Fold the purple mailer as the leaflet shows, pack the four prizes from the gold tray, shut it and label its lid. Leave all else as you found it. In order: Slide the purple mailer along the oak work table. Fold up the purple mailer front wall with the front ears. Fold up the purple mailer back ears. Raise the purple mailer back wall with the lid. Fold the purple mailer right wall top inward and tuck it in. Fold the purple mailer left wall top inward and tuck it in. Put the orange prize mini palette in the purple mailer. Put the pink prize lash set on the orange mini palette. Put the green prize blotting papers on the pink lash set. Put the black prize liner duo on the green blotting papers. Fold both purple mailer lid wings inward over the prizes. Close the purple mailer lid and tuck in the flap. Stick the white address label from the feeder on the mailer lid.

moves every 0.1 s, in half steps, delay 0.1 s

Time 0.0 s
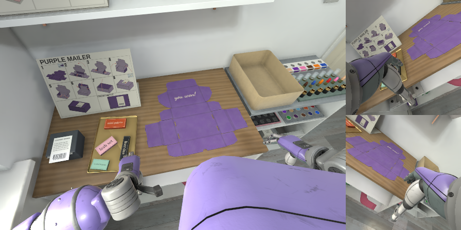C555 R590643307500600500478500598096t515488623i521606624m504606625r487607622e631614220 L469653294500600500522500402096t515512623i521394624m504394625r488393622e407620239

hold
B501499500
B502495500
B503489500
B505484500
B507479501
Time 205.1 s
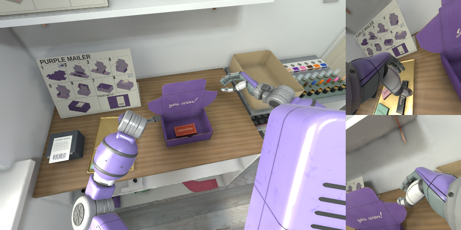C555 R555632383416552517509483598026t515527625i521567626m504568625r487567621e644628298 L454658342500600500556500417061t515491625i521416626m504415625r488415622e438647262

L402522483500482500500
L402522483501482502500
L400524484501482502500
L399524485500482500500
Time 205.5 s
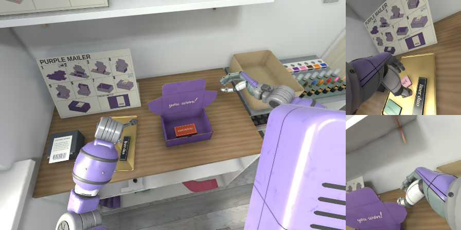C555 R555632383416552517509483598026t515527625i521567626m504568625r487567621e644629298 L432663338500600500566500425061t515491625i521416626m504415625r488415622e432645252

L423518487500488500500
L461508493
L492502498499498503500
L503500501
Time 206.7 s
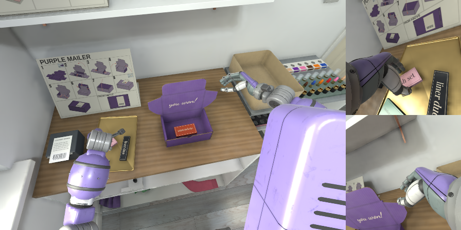C555 R555632383416552517509483598026t515527625i521567626m504568625r487567621e644629298 L422681336500600500571500429055t515488625i521418625m504417625r488417622e432650246

Li500499500
hold
hold
Lt500496500i500505500m500505500r500505500
hold
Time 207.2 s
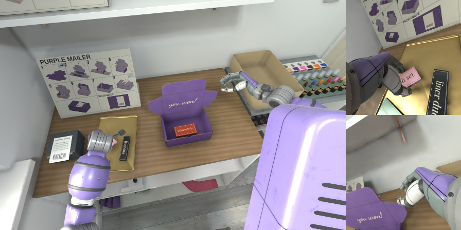C555 R555632383416552517509483598026t515527625i521567626m504568625r487567621e644629298 L422681336500600500571500429055t515488625i521418625m504418626r488418622e432651246

Lt500495500i500505500m500505500r500505500
Lt500496500i500505500m500505500r500505500
Lt500496500i500505500m500505500r500505500
Lt500496500i500505500m500505500r500505500
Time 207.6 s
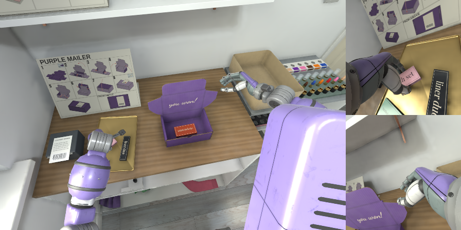C555 R555632383416552517509483598026t515527625i521567626m504568625r487567621e644629298 L422681336500600500571500429044t515484625i521425625m504425626r488425622e432651246

Lt500498500i500501500m500501500r500506500
Lt500493499i500502499r500504500
Lt500488498i500504499m500501499r500502499
Lt500487498i500505499m500503499r500502499
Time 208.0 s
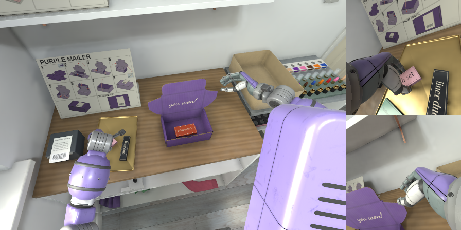C555 R555632383416552517509483598026t515527625i521567626m504568625r487567621e644629298 L422681336500600500571500429042t516483625i521425625m504425626r487427622e432651246

Lt500487498i500507499m500505499
Lr500502500
hold
Lt499488498m500504499
hold
L500482500e495488503
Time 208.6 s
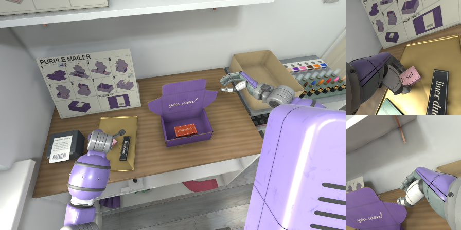C555 R555632383416552517509483598026t515527625i521567626m504568625r487567621e644629298 L422681336500600500571500429041t516482625i521426625m504426625r487427622e432651246

L500452500e492478509
L518430503500502500500e495476519
L549426509500508500500
L576438516500514500500
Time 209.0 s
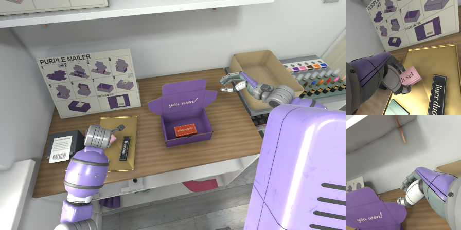C555 R555632383416552517509483598026t515527625i521567626m504568625r487567621e644629298 L427668337500600500569500427041t516482625i521426625m504426625r487427622e431646249

L593458520500516500500
L599470519500518500500
L603472519500518500500
L602474520499518498500
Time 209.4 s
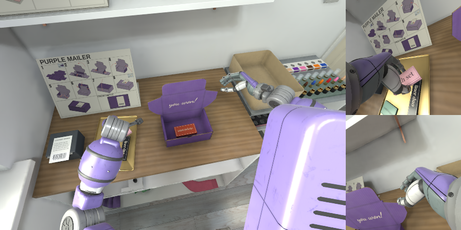C555 R555632383416552517509483598026t515527625i521567626m504568625r487567621e644629298 L448660342500600501559501419041t516482625i521426625m504426625r487427622e436647259

L604476523499518498500
L601480522498518501500e536492551
L604486523500518500500
L605492525500520500500
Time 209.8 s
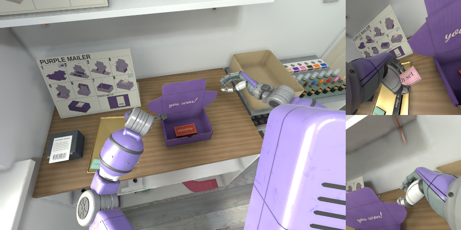C555 R555632383416552517509483598026t515527625i521567626m504568625r487567621e644628298 L470656347500600500547500412041t516482625i521426625m504426625r487427622e445646271

L606498526499520498500
L605500525499518498500
L603500526502518499500
L605502525502520499500
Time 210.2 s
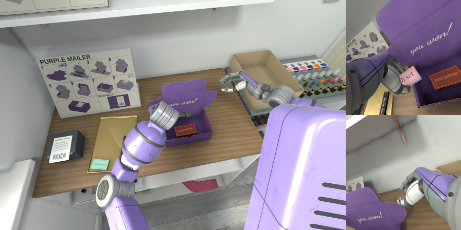C555 R555632383416552517509483598026t515527625i521567626m504568625r487567621e644629298 L493656352500600500534500406041t516482625i521426625m504426625r487427622e458646281

L603500526500520500500e556490537
L595514524500516500500e555494531
L576540518502512499500e543512514
L551566512502510499500t499488498r501503499
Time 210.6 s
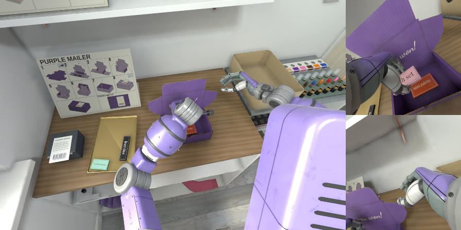C555 R555632383416552517509483598026t515527625i521567626m504568625r487567621e644629298 L513660357500600500522500403041t515482625i521426625m504426625r487427622e469646287

L524588505
L504586500
L497568499
L500542500
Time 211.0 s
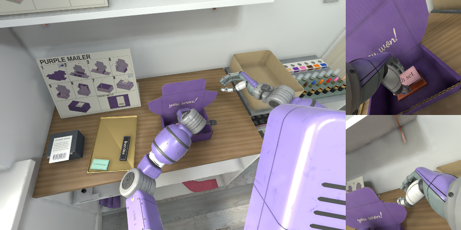C555 R555632383416552517509483598026t515527625i521567626m504568625r487567621e644629298 L516676358500600500520500402041t515482625i521426625m504426625r488427622e470654283

L500518500
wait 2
Lt499491499i500505500m500502500r500501500
Lt500497500i500502500m500501500
Lt500501500i500499500m500499500r500499500
Lt500501500i500499500m500499500r500499500
Lt500502500i500498500m500498500r500498500
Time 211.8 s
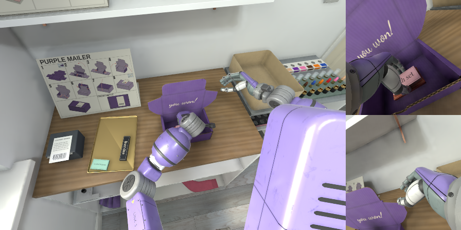C555 R555632383416552517509483598026t515527625i521567626m504568625r487567621e644629298 L516678358500600500520500402044t515484625i521425625m504425626r488426622e470655283

Lt500502500i500497500m500497500r500497500
Lt500504500i500496500m500496500r500496500
Lt500502500m500496500r500494500
Li500498500r500496500
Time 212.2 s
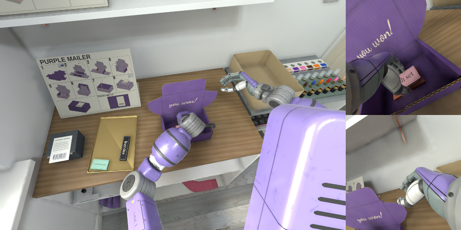C555 R555632383416552517509483598026t515527625i521567626m504568625r487567621e644629298 L516679358500600500520500402051t515487625i521421625m504421626r488422622e470655283

hold
L500494500
L500466500
L500434500
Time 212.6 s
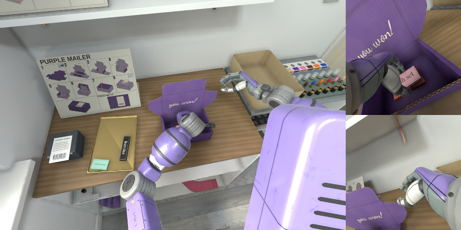C555 R555632383416552517509483598026t515527625i521567626m504568625r487567621e644629298 L516676358500600500520500402052t515487625i521420625m504420626r488419622e470654283

L499408494e499454526
L492402486e492450523
L456430477498504501500e465468500
L420460470498508501500
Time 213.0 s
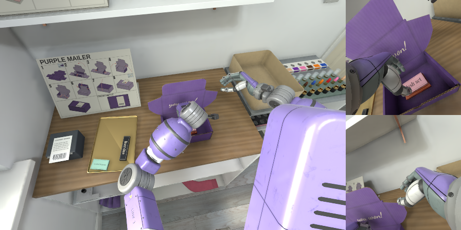C555 R555632383416552517509483598026t515527625i521567626m504568625r487567621e644628298 L513658355500600500519500402052t515487625i521420625m504420626r488419622e467645287

L397486470500508500500
L394498476500508500500
L395502478498508501500
L395500478497510499500
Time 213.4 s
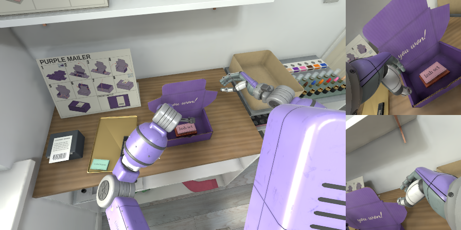C555 R555632383416552517509483598026t515527625i521567626m504568625r487567621e644628298 L490656349500600500513500401052t515487625i521420625m504420626r488419622e451647276

L391500476499510498500
L393502475500508500500e436492433
L398506467500508500500
L398508460500508500500
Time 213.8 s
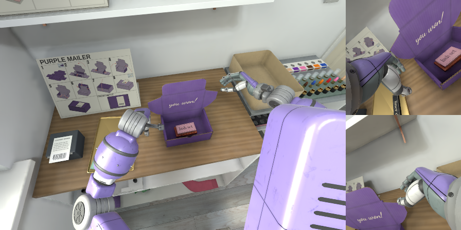C555 R555632383416552517509483598026t515527625i521567626m504568625r487567621e644628298 L467656343500600500506500400052t515487625i521420625m504420626r488419622e437645261

L404514450500508500500
L409518444500508500500
L409520439498506501500
L411518438498506501500
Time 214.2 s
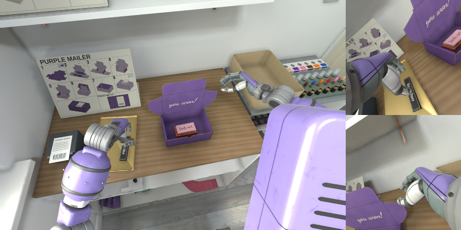C555 R555632383416552517509483598026t515527625i521567626m504568625r487567621e644628298 L446660331500600500500500400052t515487625i521420625m504420626r488419622e427644242

L411520438500506500500
L409520439500508500500
L411520438500508500500
L416518443500506500500
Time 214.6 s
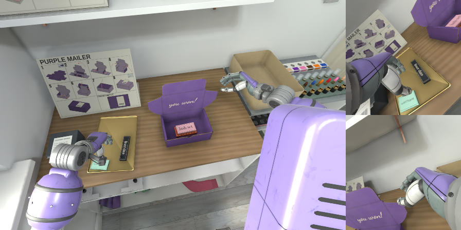C555 R555632383416552517509483598026t515527625i521567626m504568625r487567621e644628298 L430663320500600500495500400052t515487625i521420625m504420626r488419622e423638227

L447510464
hold
hold
hold
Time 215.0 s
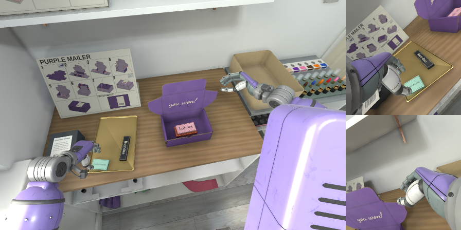C555 R555632383416552517509483598026t515527625i521567626m504568625r487567621e644628298 L420665313500600500493500400052t515487625i521420625m504420626r488419622e421631217

L493540500t500499500e501504497
L487574498e503514494
L489574497e504518495
L496546500e504516500
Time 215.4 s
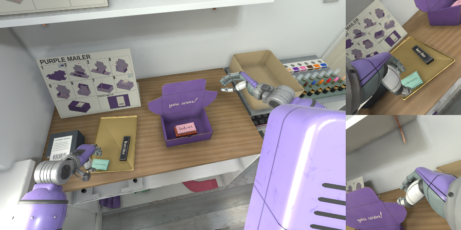C555 R555632383416552517509483598026t515527625i521567626m504568625r487567621e644629298 L419675313500600500493500400051t515487625i521420625m504420626r488419622e421633216

L501526506e504518507
L502508515e505520516
L501502518e505520520
L500500516e504514519
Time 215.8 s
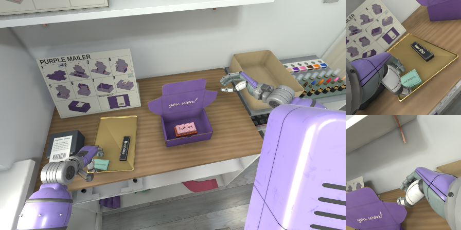C555 R555632383416552517509483598026t515527625i521567626m504568625r487567621e644628298 L419680316500600500493500400051t515486625i521420625m504420626r488419622e422638218

L502506511
L501510506
hold
L501504502
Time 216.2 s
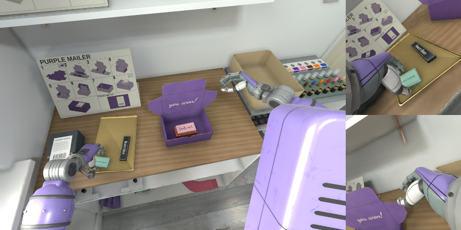C555 R555632383416552517509483598026t515527625i521567626m504568625r487567621e644628298 L419681317500600500493500400051t515487625i521420625m504420626r488419622e423639220

hold
L500500500
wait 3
L499498498
hold
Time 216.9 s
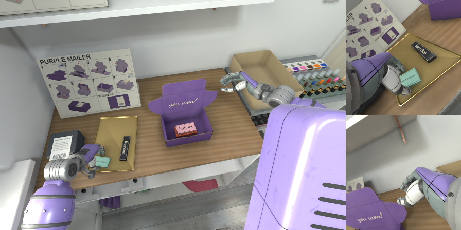C555 R555632383416552517509483598026t515527625i521567626m504568625r487567621e644628298 L419681317500600500493500400051t515486625i521420625m504420626r488419622e423639220

L500500500
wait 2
Lt500495500i500505500m500506500r500505500
hold
Lt500495500i500505500m500506500r500505500
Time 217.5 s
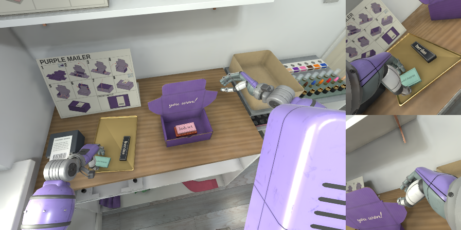C555 R555632383416552517509483598026t515527625i521567626m504568625r487567621e644628298 L419681317500600500493500400044t515483625i521424625m504424626r488423622e423639220

Lt500495500i500505500m500506500r500505500
Lt499500500i500505500m500501500r500505500
Li500502500m500500499r500505500
Lt500494499m500502499r500503500
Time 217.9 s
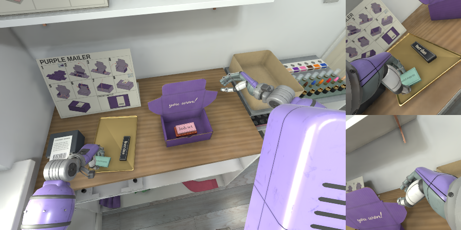C555 R555632383416552517509483598026t515527625i521567626m504568625r487567621e644628298 L419681317500600500493500400042t515484625i521428626m504426626r488428622e423639220

Lt501488498i500503499m500504499r500501500
Lt501485497i500505499m500505499r500502499
hold
Lt499487498i499507499
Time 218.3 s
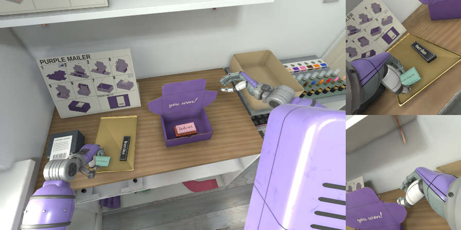C555 R555632383416552517509483598026t515527625i521567626m504568625r487567621e644628298 L419681317500600500493500400039t516481624i521427625m504427625r488428622e423639220

Lr500501500
hold
hold
hold
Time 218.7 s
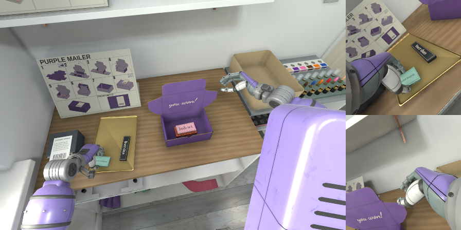C555 R555632383416552517509483598026t515527625i521567626m504568625r487567621e644628298 L419681317500600500493500400039t516482624i521427626m504427625r488428622e423639220

hold
L500502500
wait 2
L500470500
L504440502
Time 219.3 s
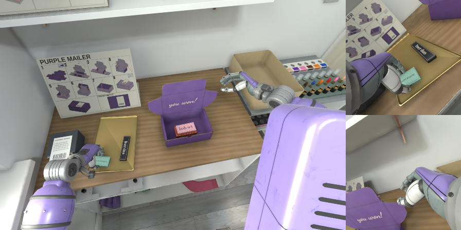C555 R555632383416552517509483598026t515527625i521567626m504568625r487567621e644628298 L419681317500600500493500400039t516481624i521427626m504427625r488428622e422639220

L525428515
L550432531500496500500
L571452542500494500500
L582468549500494500500
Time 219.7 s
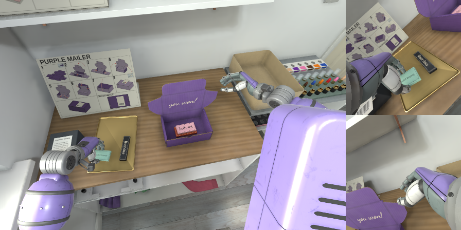C555 R555632383416552517509483598026t515527625i521567626m504568625r487567621e644628298 L426666322500600500495500400039t515481624i521427626m504427625r488428622e423639228

L584476553500494500500
L584478553500494500500
L585478550500494500500
L587478551500494500500
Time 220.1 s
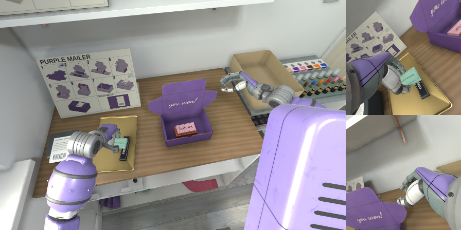C555 R555632383416552517509483598026t515527625i521567626m504568625r487567621e644628298 L444661333500600500500500400039t515481624i521427626m504427625r488428622e429644245

L587480551500494500500
L590482547500492500500
L593486541502492499500
L596490534502492499500
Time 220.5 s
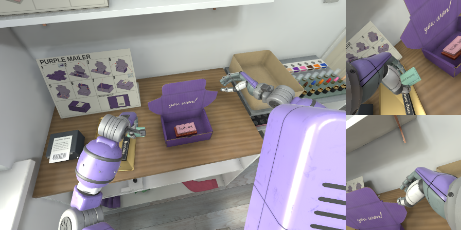C555 R555632383416552517509483598026t515527625i521567626m504568625r487567621e644628298 L464657344500600500505500400039t515481624i521427626m504427625r488428622e438646262

L598496529500492500500
L598498526500492500500
L597500524500492500500
L599500523500492500500e562494554
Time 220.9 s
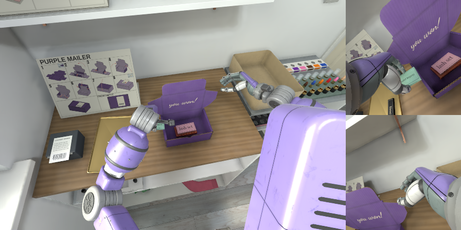C555 R555632383416552517509483598026t515527625i521567626m504568625r487567621e644628298 L485656350500600500511500401039t515481624i521427626m504427625r488428622e451646276

L599502523500492500500e564492551
L598504522502492499500e569494548
L588518520502492499500
L575540517500494500500
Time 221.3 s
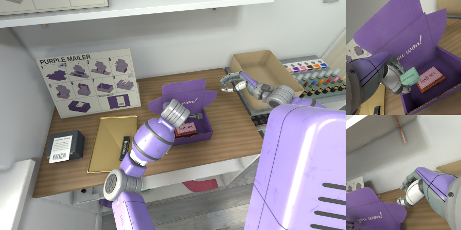C555 R555632383416552517509483598026t515527625i521567626m504568625r487567621e644629298 L504656354500600500517500401039t515481624i521427626m504427625r488428622e461645284

L543564510
L515580503t499488498i501507499m501505499
L500572500
L497550499
